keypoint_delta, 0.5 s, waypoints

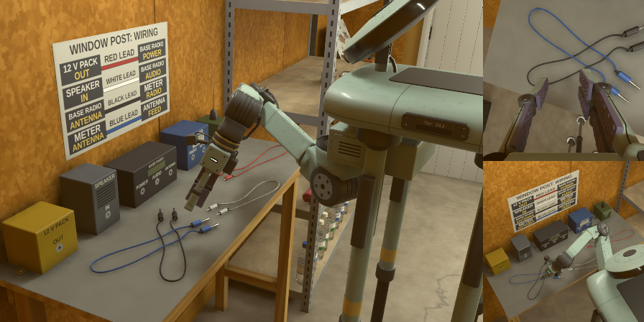R -97 541 1035, -45 89 -12, 15 20 97, 43. Base. Camera 1531, 1 39 92, 100 -3 0

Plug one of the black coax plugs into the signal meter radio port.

R456503536481503583523501518 B500500500
